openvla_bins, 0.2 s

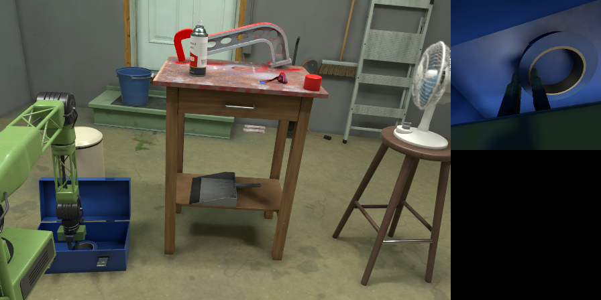R -698 475 1651, -8 90 43, 99 2 16, 18. Base. Camera 1203, 8 -90 -43

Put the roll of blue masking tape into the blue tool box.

128 128 128 128 128 128 1 128 128 128
